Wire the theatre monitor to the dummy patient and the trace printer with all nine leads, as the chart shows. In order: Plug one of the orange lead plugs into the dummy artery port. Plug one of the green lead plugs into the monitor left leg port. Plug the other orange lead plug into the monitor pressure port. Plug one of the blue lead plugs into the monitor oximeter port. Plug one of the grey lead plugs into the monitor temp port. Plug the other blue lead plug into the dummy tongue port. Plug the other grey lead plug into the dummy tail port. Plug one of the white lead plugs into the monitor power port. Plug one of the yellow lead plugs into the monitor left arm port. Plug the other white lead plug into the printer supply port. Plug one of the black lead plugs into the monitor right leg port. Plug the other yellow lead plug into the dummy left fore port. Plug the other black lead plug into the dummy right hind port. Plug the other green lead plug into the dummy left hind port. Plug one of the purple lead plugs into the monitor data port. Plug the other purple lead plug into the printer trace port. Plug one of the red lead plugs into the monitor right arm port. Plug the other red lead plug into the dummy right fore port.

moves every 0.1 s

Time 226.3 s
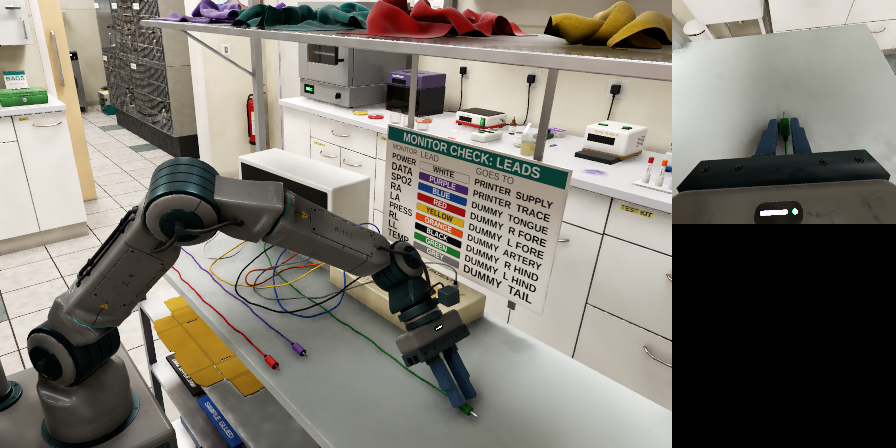C524 R551642396544571445422500437019e448563405

R500506499
R500506500
R500506500
R500506500
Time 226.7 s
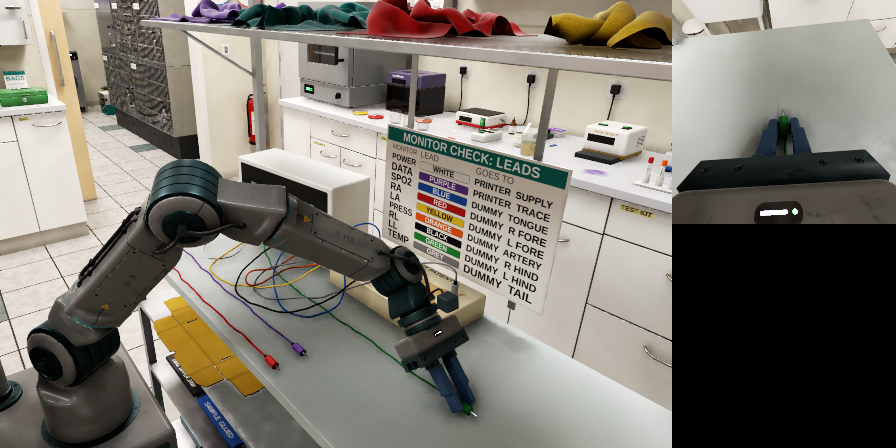C524 R551644396544571445422500438019e449563405

R500500500
hold
hold
hold
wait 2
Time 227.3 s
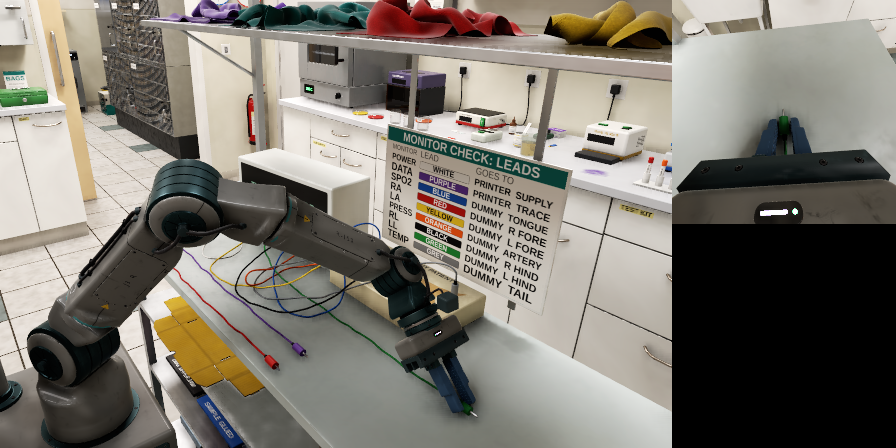C524 R551644396544571445422500438019e449563405

R500500500500500500481
hold
hold
hold
R500499500
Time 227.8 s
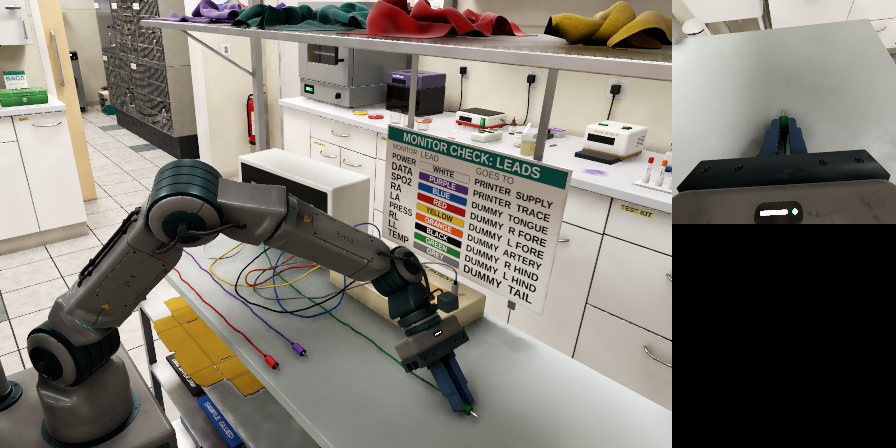C524 R551644396544571445422500438012e449563405

R498491503501501501500
R495479509503502502500
R490469521506503505500
R486465533510505507500
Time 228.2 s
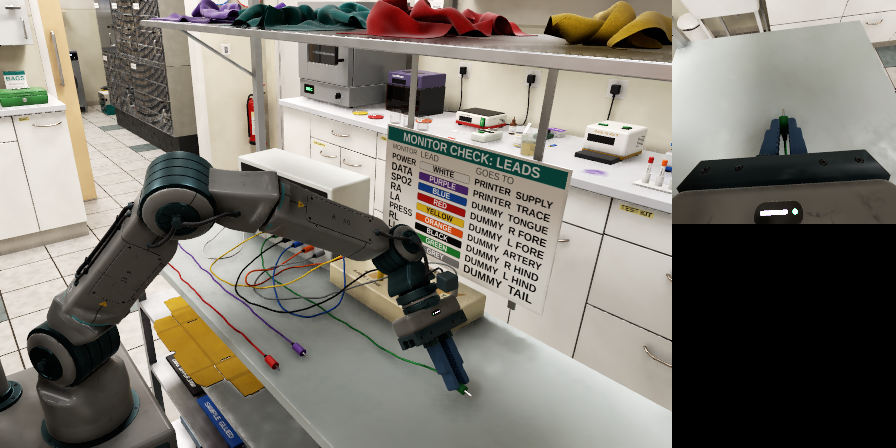C524 R549637399541574447420500439012e446561406

R485466543513507510500
R486467547515508510500e505502507
R490472546516508511500
R493476541516508510500
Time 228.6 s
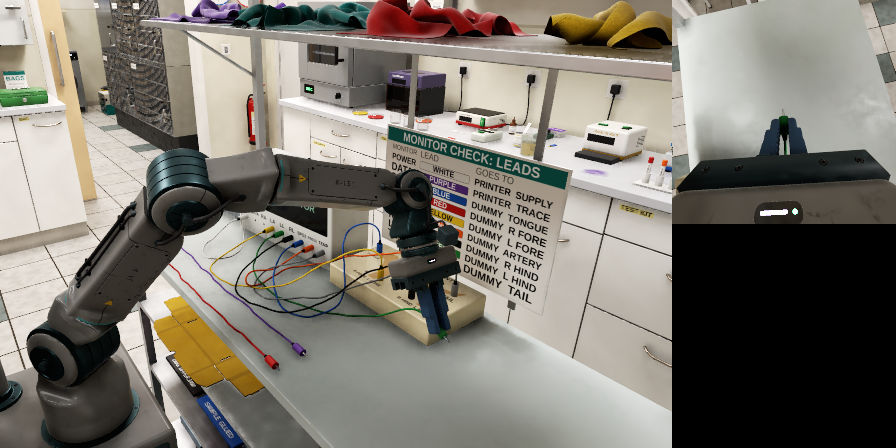C524 R543623419523590462414500449012e447561410

R496480537517508510500
R497484532517509509500
R499488527517509509500
R500490525517508508500
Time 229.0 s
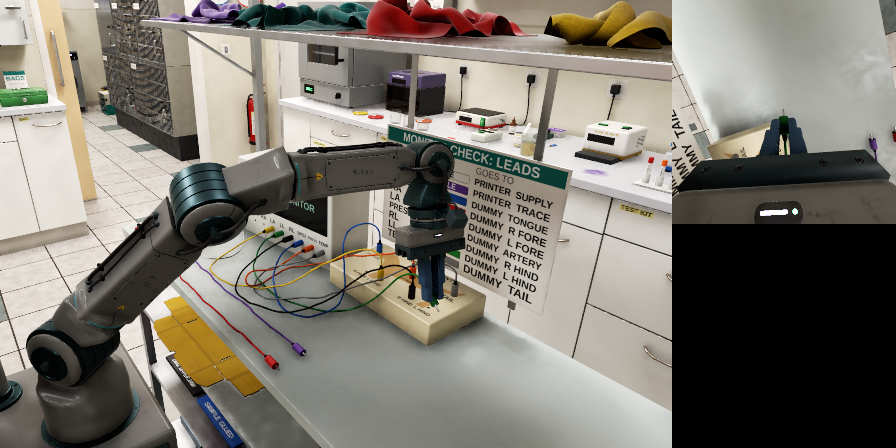C524 R542617430509597479409500459012e454567413

R501493522518508507500
R501495519518508507500
R502497517518508507500
R502499517518508506500
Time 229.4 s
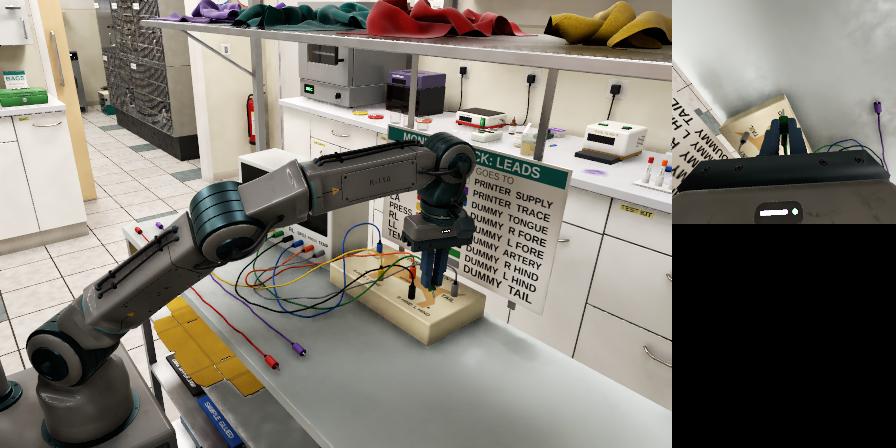C524 R543615440498600507404500471012e460573413

R502501515518509505500e509514488
R502502513519509504500
R503504511519508504500
R502504511519508504500
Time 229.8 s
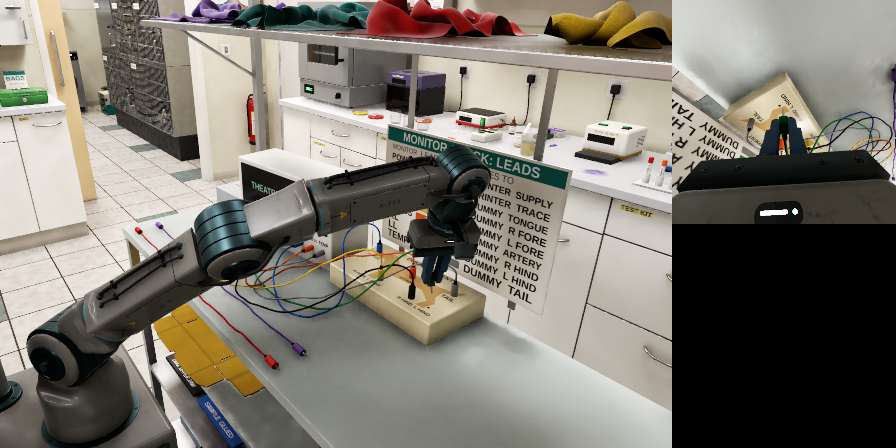C524 R544616445494594532402500482012e463578407

R502505509515507503500
R501503505510505501500
R501502503507503500500
R500502503507502501500
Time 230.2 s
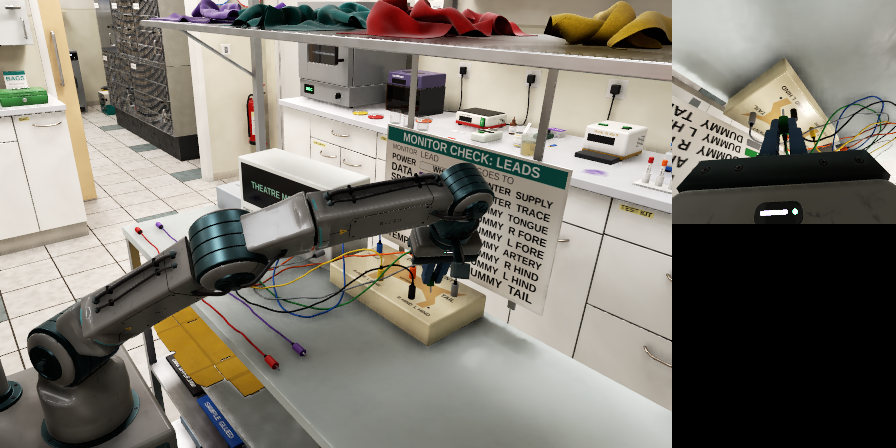C524 R545617447495589546401500489012e462579401

R501503502506503501500
R501503503507503501500
R501506505510505501500
R501510506515506501500
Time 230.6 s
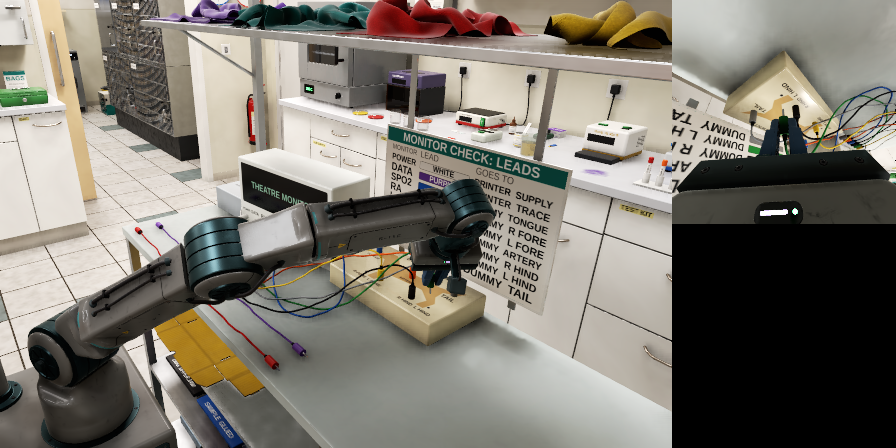C524 R545619449496582557400500494012e462580397

R502514505517507501500
R502514505516507500500
R501511503510505500500e496508478
R500505501e498505488
